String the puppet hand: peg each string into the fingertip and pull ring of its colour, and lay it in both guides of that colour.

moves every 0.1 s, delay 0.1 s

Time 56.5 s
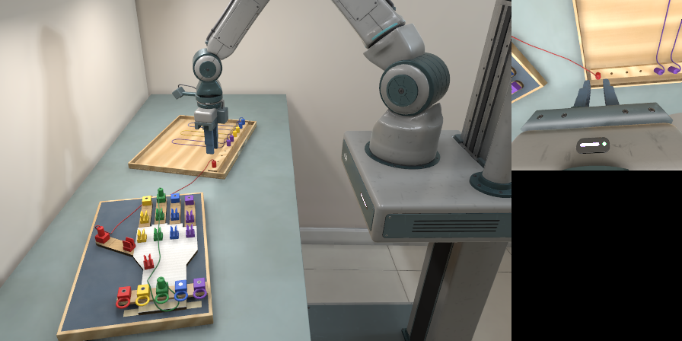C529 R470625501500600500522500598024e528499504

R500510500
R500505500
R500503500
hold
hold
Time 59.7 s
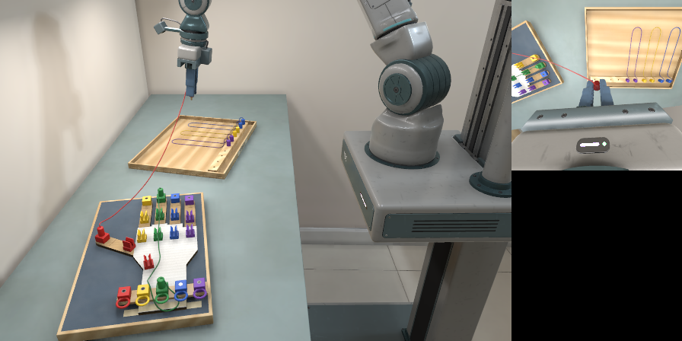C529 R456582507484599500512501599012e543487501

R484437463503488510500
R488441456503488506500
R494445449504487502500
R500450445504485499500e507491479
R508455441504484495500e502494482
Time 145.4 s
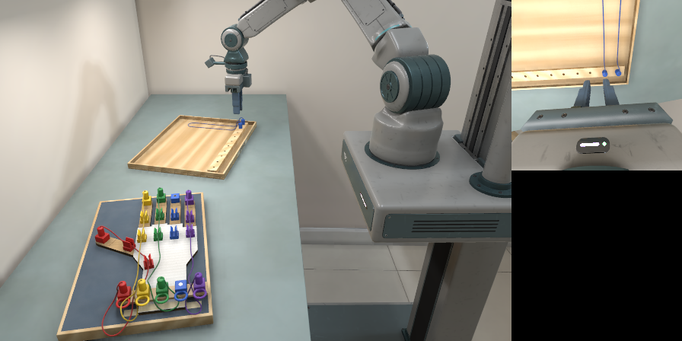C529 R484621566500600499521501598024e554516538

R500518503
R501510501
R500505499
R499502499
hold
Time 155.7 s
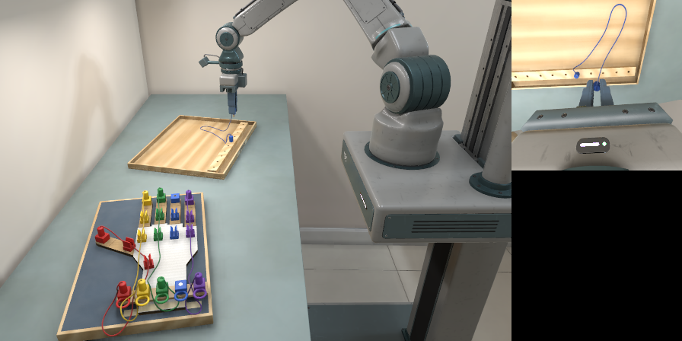C529 R480617553500600500517500599012e552511534

R481498437500494500500e481487480
R481498437500494500500e480490480
R481497437500494500500e479492480
R481497438499494500500
R480498438499493500500
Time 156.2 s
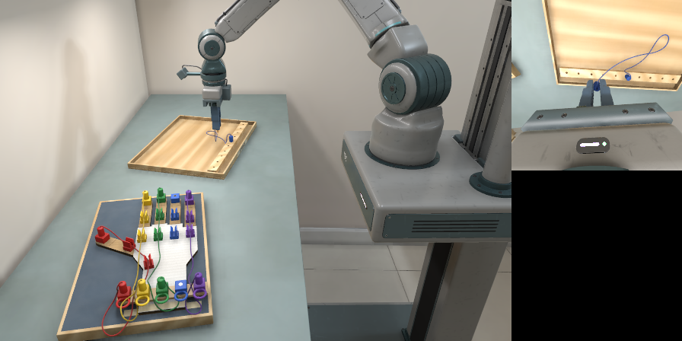C529 R470615519500600500506500600012e542504523

R480497437500493500500
R480497437500494500500
R481497437500494500500e474502476
R481497437500494500500e475504477
R481497438499494501500
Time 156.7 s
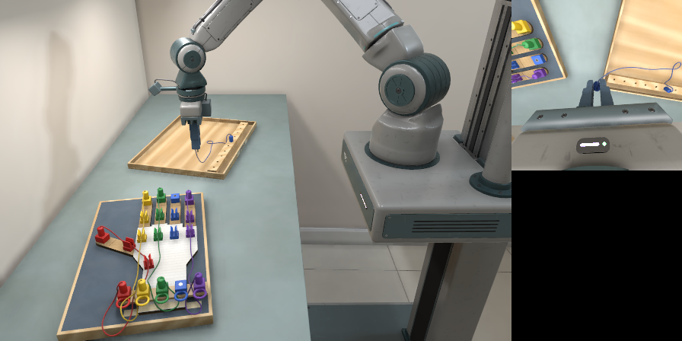C529 R460614484500600500494500600012e528503509

R480497438499494501500
R481499441500494500500
R486507455500496500500
R492515471500498500500e482514488
R496515487
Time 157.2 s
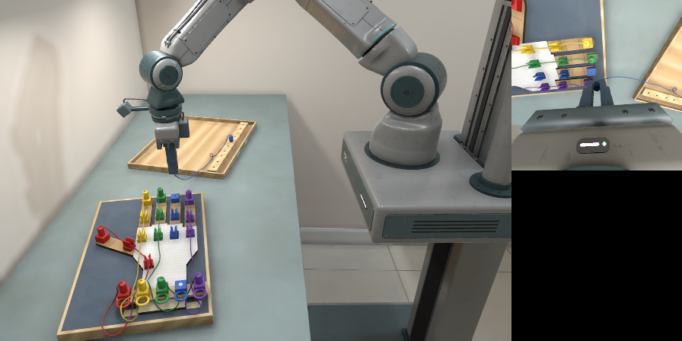C529 R451615455500600500484500599012e515506494

R499512496
R500508500
R500504501500499500500
hold
R500500500
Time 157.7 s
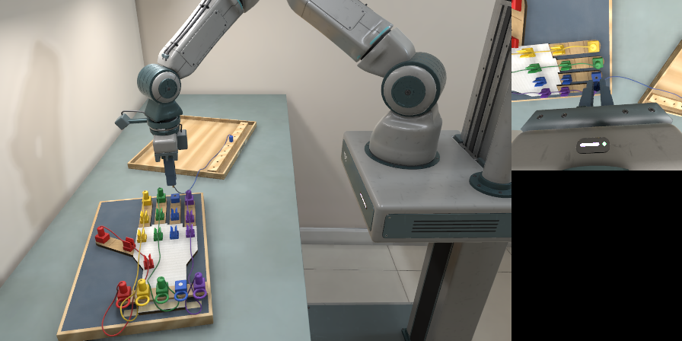C529 R451620454500600500483500599012e511510493

hold
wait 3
R501507500
R501514499
R500515499
R500511500
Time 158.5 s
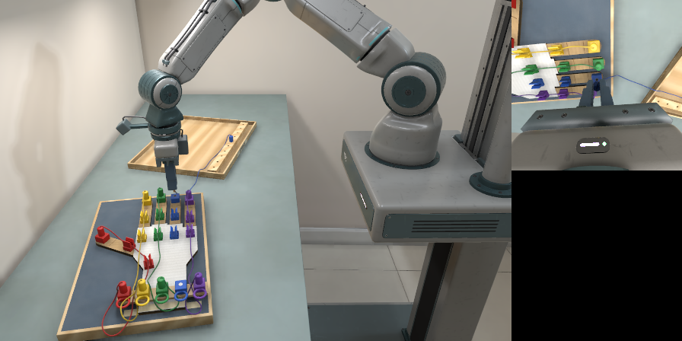C529 R451624453500600500483500599012e510512493

R500508501
R500507500
R500505500
hold
R500503500
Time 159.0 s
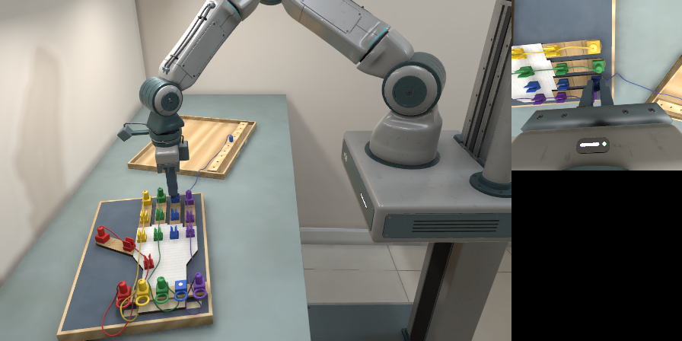C529 R451627453500600500483500599012e508514492

hold
hold
R500505500
R500508500
R500510500
R500511500
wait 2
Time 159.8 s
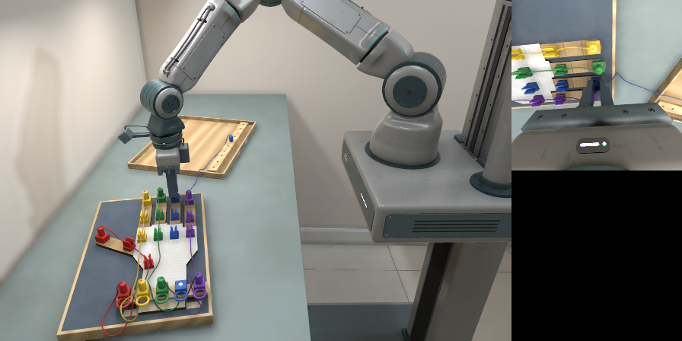C529 R451628453500600500483500599012e508515492

R500504500
R500502500
hold
hold
R500502500500500500512
hold
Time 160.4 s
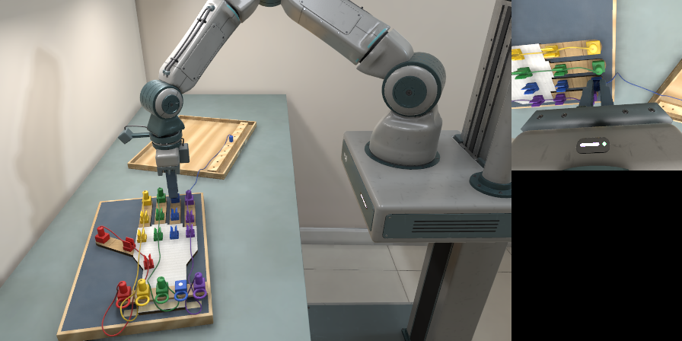C529 R451628453500600500483500599012e508515492

hold
hold
R500494499
R500484499
R501479503
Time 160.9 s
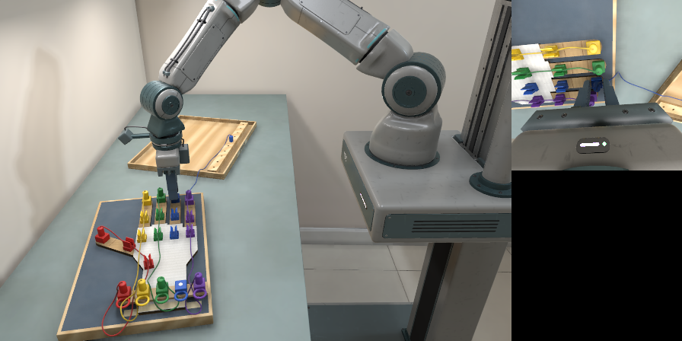C529 R451628453500600500483500599024e508514492

R503482508e510491508
R506484518500501500500
R510482532500503500500
R515485545500505500500
R518494555500506500500e527489528
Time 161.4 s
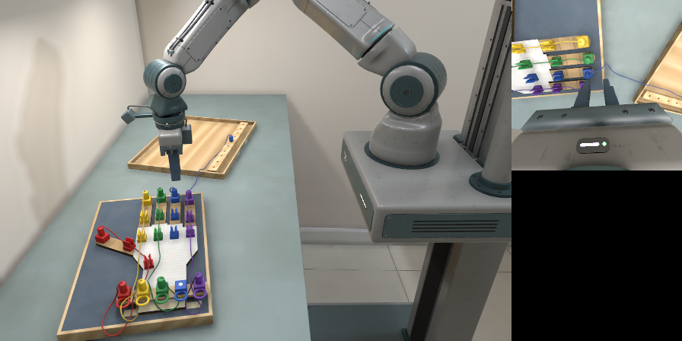C529 R453618461500600500485500599024e515507497

R520501559500507499500e527494530
R520503559500508500500e526496527
R520502559500508500500
R520502559500508500500
R519503560500508500500
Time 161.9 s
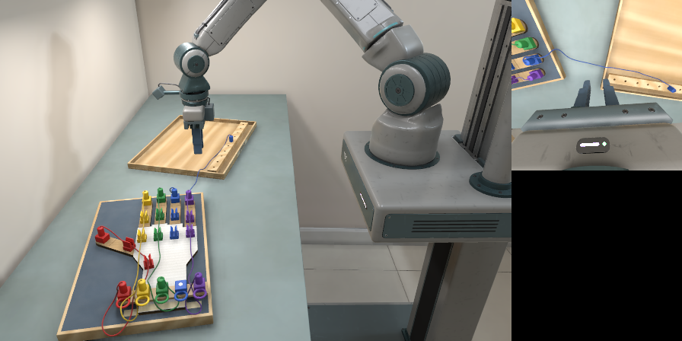C529 R463617492500600500498500600024e529503512

R520503560500508499500e524503523
R520502559500508499500e524505524
R520502559500508500500e523506522
R519503557500508500500e521507519
R518505554500508500500e518509518
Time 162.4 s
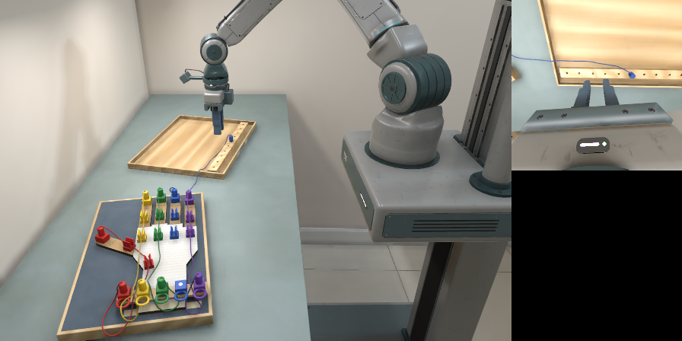C529 R473618524500600500513500599024e542505524

R514511543501506500500e511511516
R508520526501503500500
R503523511
R501518503
R500511500
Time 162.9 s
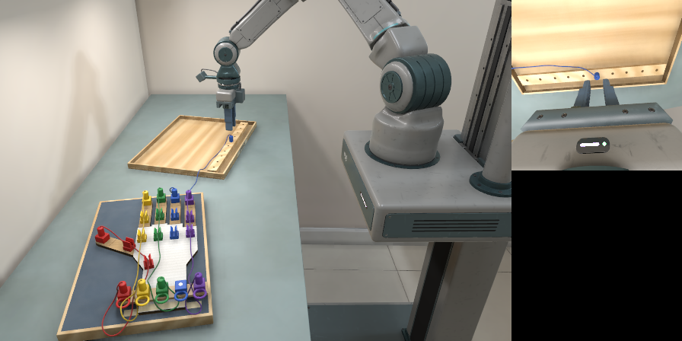C529 R479626543500600500522500598024e546511532

R500505499
R499502500
hold
hold
R500500499
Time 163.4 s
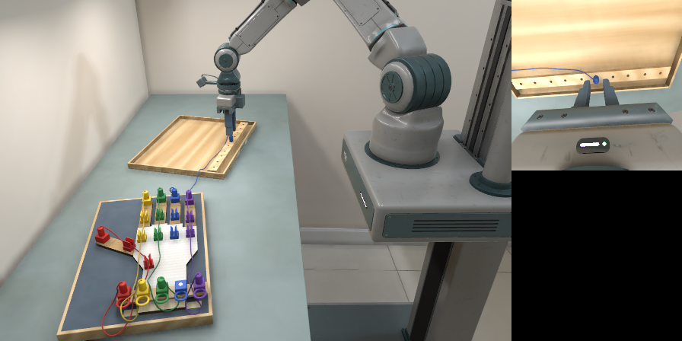C529 R479629543500600500522500598024e545513532

hold
hold
hold
R499506500
R498513499
R498515499
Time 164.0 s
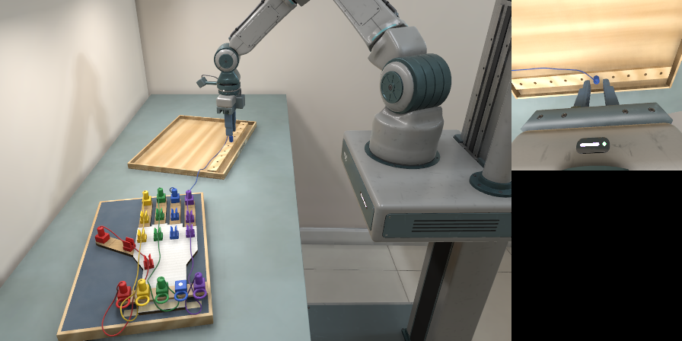C529 R479630543500600500522500598024e545513532

R500512500
R501507500
hold
R500500500
R500500500500500500477
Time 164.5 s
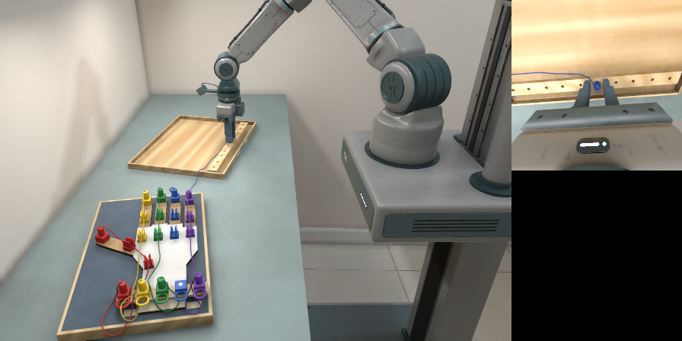C529 R479635543500600500522500598024e543516533

hold
hold
hold
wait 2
R500492500
R500484499
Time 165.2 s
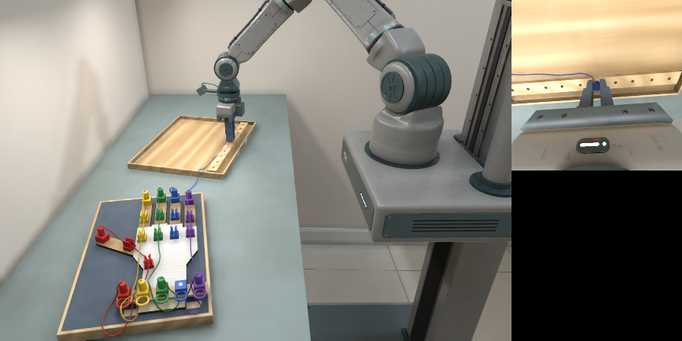C529 R479635543500600500522500598012e543516533

R499481496
R497481491e505490495
R494471483
R492458475
R490450468500498500500
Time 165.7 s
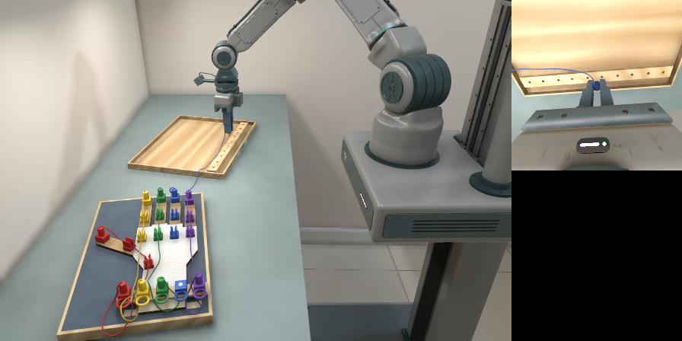C529 R477624539500600500522500598012e545510530

R488449465500496500500e506473477
R487448464500495500500e506476478
R488448463499495500500
R488448462499494499500
R487449463500494499500
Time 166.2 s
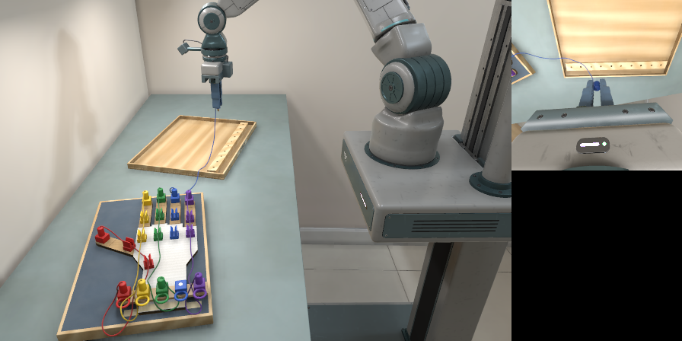C529 R471597521499600500515500599012e549495517

R487449463500494500500
R488449463499495501500e503486479
R487448463500495503500e505487481
R487449464500494505500
R487449463500494506500
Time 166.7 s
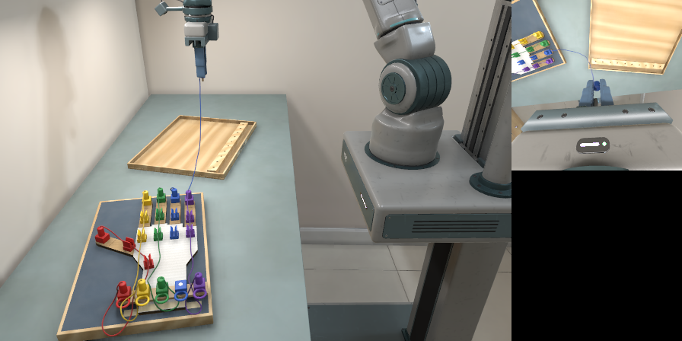C529 R465568501498600500505500600012e551485504

R487449463500494507500
R487450461500494506500
R488452459501494506500e500492481
R490456455501494505500e497494482
R492460451501494504500e494496482
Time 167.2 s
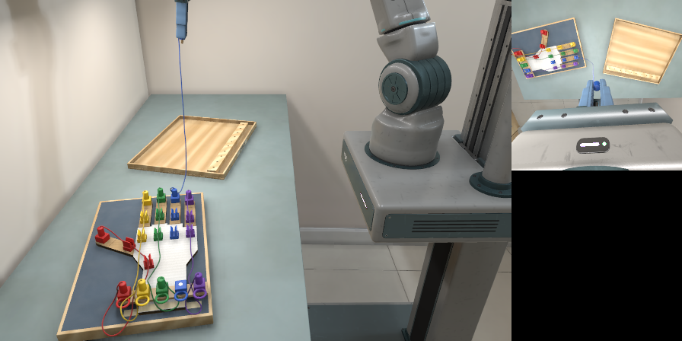C529 R458541480487599500493499600012e553479492

R494467446501494502500e490498481
R497474442501494501500e486500481
R501484439500497499500e483502481
R505492437499499497500e480504481
R507501436499500495500e477506480
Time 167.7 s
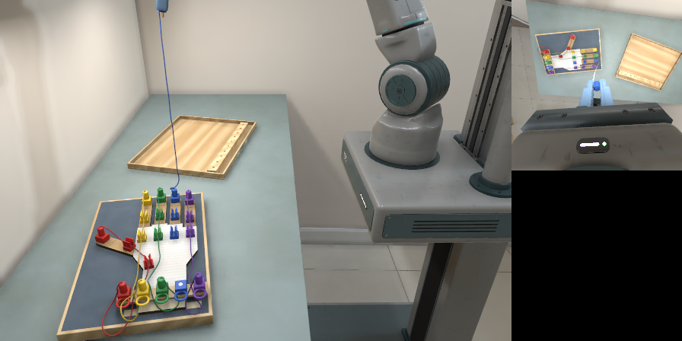C529 R457525450484599500484497599012e547478482

R509509437500500494500e475507479
R511516439500500493500e474510479
R513519440499500493500e474512478
R513522441499500494500e475513476
R513522441500500495500e477513474
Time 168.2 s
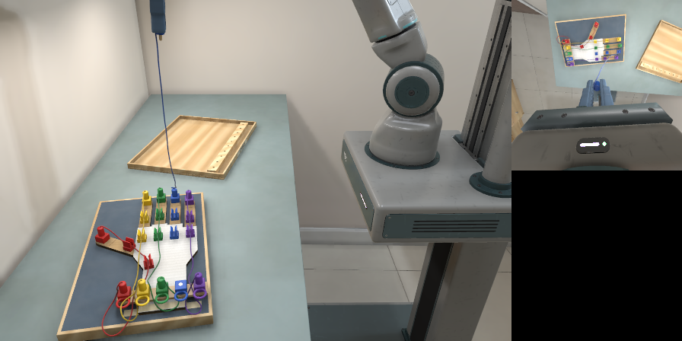C529 R462530416495600500484499599012e534483470

R513523441
R513525443499500499500
R511529449
R508533458
R504537470e486514485
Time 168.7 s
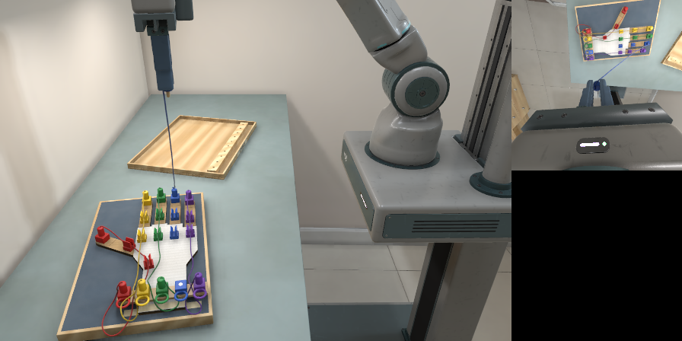C529 R470544386500600500484500599012e524489454

R502538480e487513491
R500531489e490509495
R500521494e494505498
R500511498
hold
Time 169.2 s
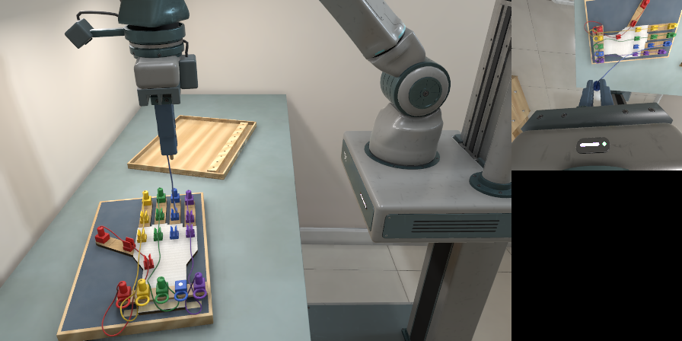C529 R471561375500600500484500599012e518495449

hold
hold
hold
hold
hold
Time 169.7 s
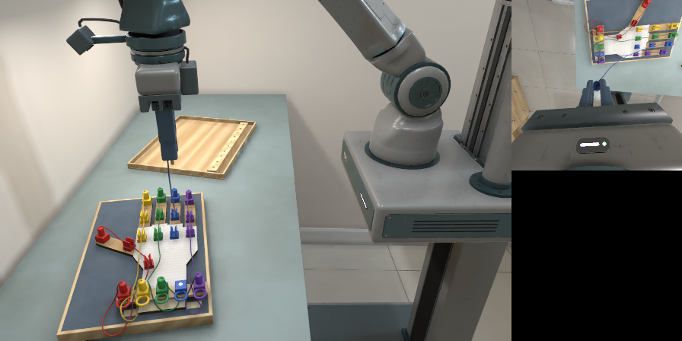C529 R471562375500600500484500599012e518495449

hold
hold
R501504500
R502508499
R501513498
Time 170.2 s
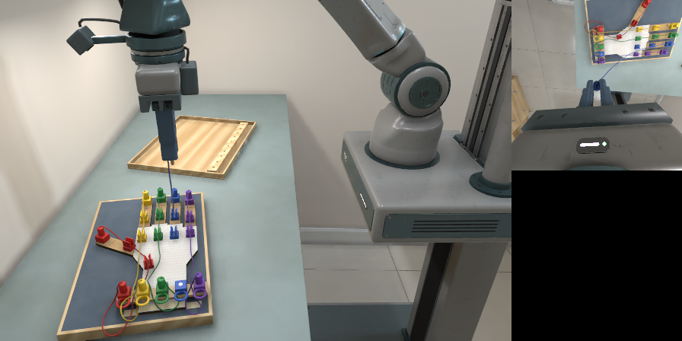C529 R471563375500600500484500599012e518495449

R499516498
R495518498
R492517498
R491517497
R491517497
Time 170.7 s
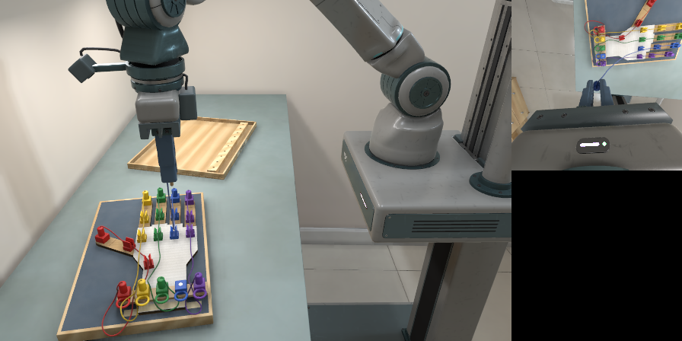C529 R469571374500600500484500599012e515498448

R493519496
R494522495e490513495
R496523492e490513494
R498524492e491512494
R499518494
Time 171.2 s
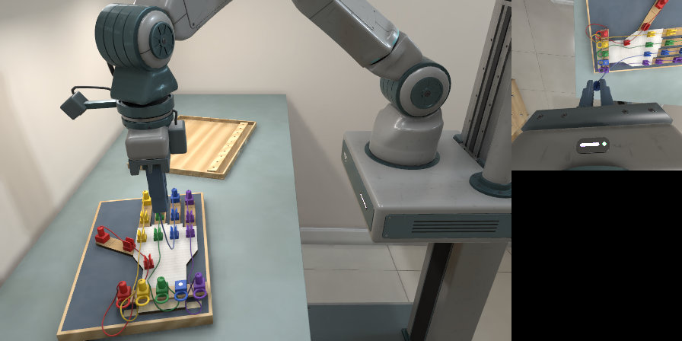C529 R466582371500600500484500599012e511504445

R500512496
hold
hold
hold
hold
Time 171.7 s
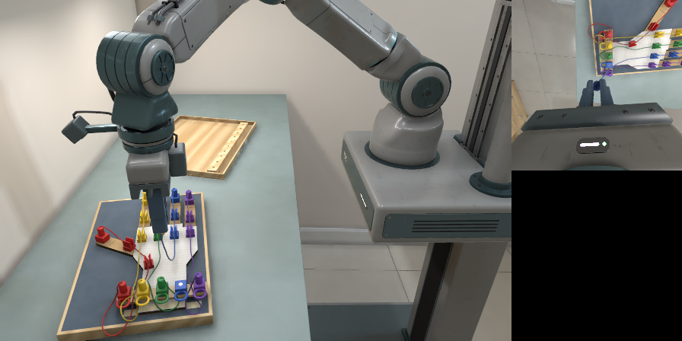C529 R466588369500600500484500599012e509507443

hold
hold
hold
hold
hold
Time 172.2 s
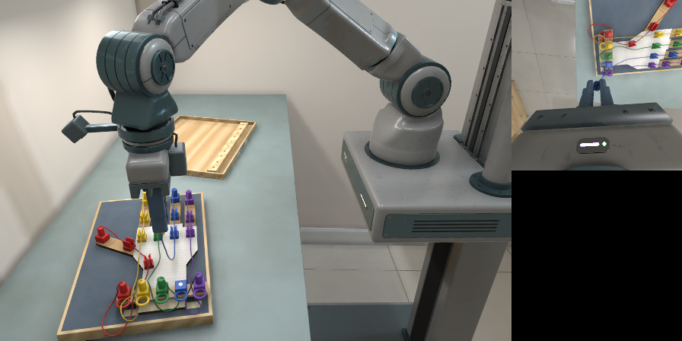C529 R466588369500600500484500599012e509507443

R500507498500497500500
R500515495500494500500
R501528491500490500500
R503537489500485500500
R503539494500480500500
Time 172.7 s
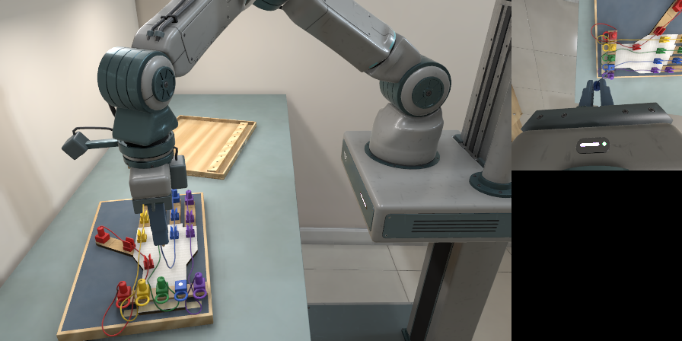C529 R466594367500600500476500597012e507510441

R502534503500477500500e488518504
R501525513500476500500e490513513
R501516519500475500500e493506518
R501511522500475500500e494503521
R501510524500476500500
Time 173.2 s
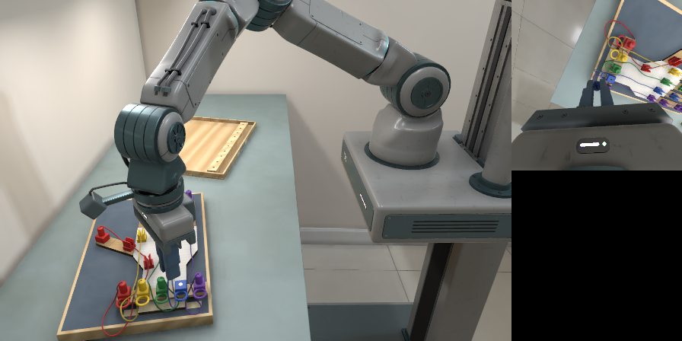C529 R467610370500600500438500578012e501518444

R499512524500482500500
R499513520500490500500
R499513512500496500500
R500511505
R500507500
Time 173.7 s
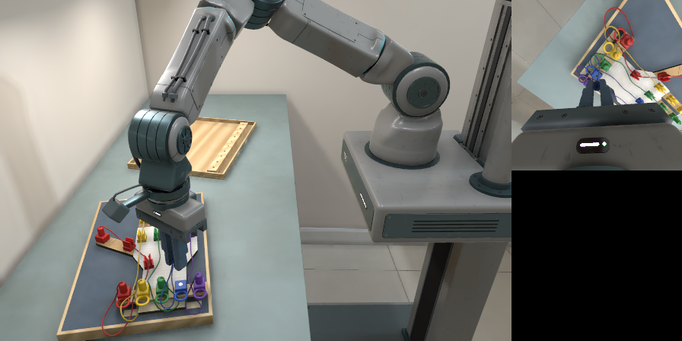C529 R467617381500600499419500558012e499519453

R500504499
hold
hold
hold
R500506500
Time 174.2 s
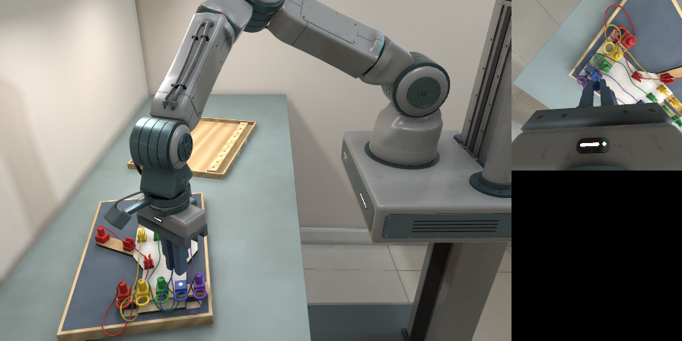C529 R467619381500600500419500558012e499520452

R501513500
R501514500
R500511500
R500509500
R500507500
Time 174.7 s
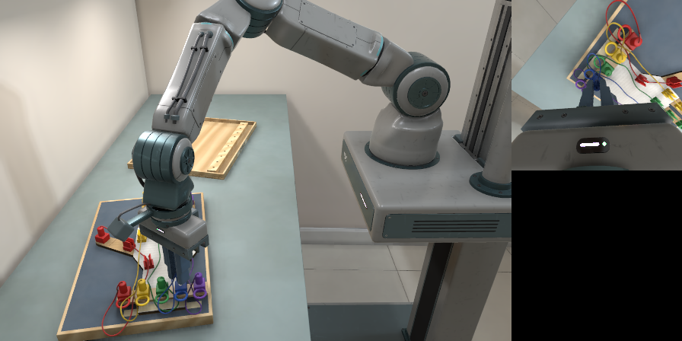C529 R467625381500600500419500558012e498523451

R500505500e497506501
R500504500
hold
hold
R500505500
R500508500
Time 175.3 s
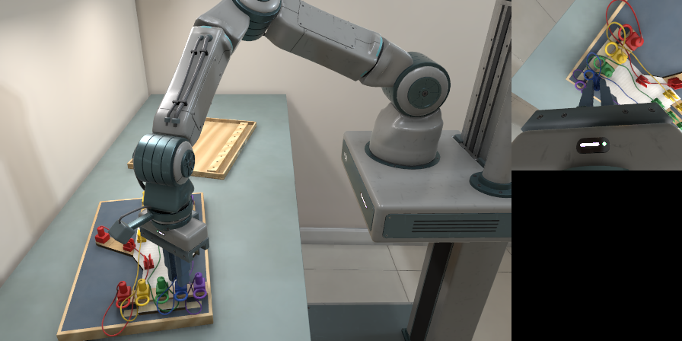C529 R467625381500600500419500558012e497524452

R500510500
R500512500
hold
hold
R500507501
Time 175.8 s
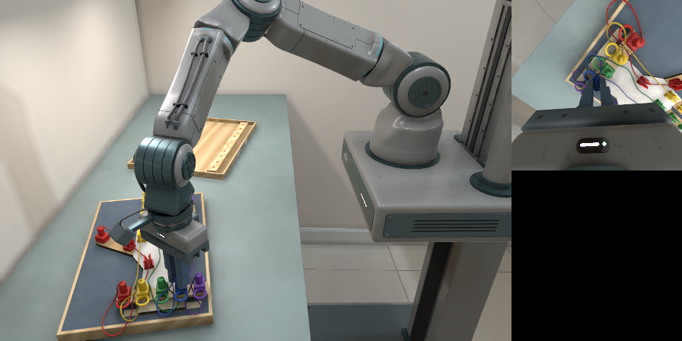C529 R467626380499600499419500558012e497525451

R500505501
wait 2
R500504501501500500512
hold
R500504500
hold
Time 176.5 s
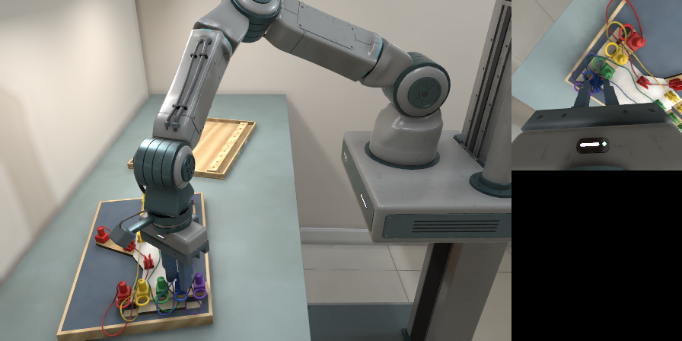C529 R467627381500600500419500558024e497525451

R501492500
R500479500
R500477500500500500484
R500487500
hold
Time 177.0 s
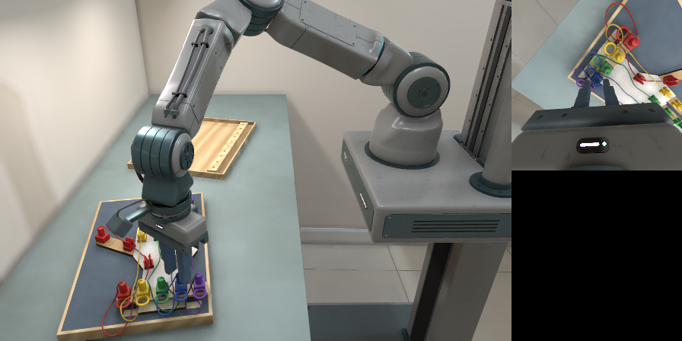C529 R467621380500600500419500558022e498521452

hold
R500503501
R500508500
R500510500
R500509500
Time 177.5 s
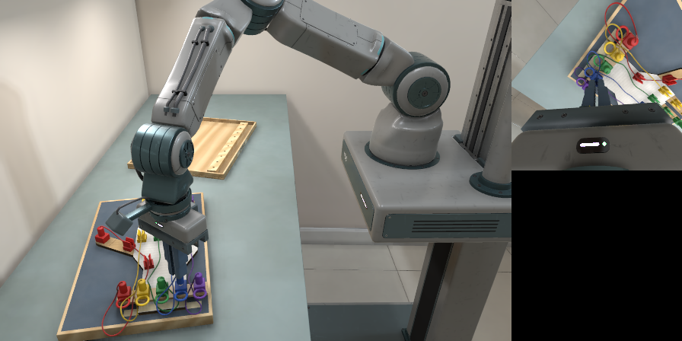C529 R467622381500600500419500558005e498522451

R500511501
R500513501500500499500
R500514501
hold
hold
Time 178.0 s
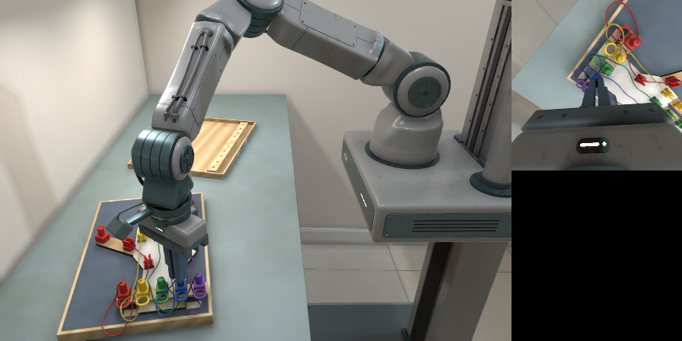C529 R467623380500600500419500558005e498523451

R500501501e499502503
R500493502e501497505
R500486506e503492508
R500481511500501500508
R499476519500504500500
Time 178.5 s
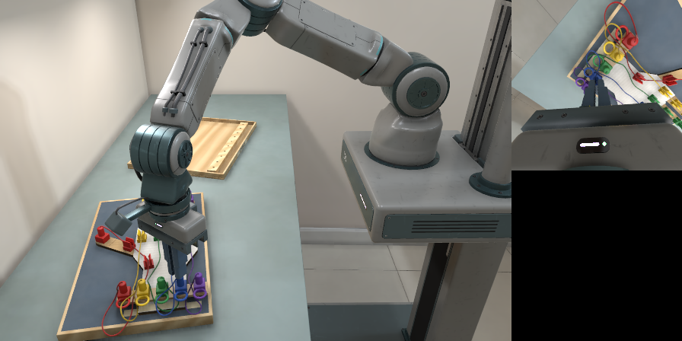C529 R467621381500600500419500558005e498521453

R498470526500509500517
R499467528500515500500
R499469527500520500516
R498470525500522500500e517477518
R498470526500523500516e518479518
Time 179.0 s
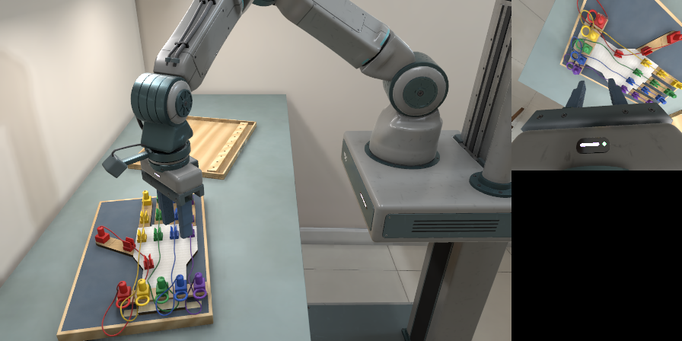C529 R466605394500600500433500574045e505509463

R498470526500523500500
R499470525500522500514
R499471524500521500500
R498474523500519500505
R498482517500514499500
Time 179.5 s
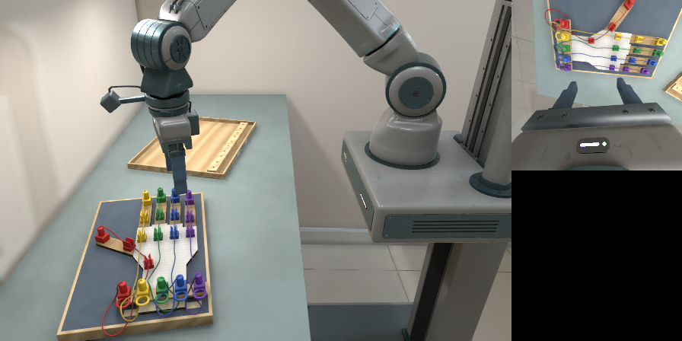C529 R465589408500600500469500595075e516497471

R499489509500509499500
R499495504
hold
R501500500500500500500
hold
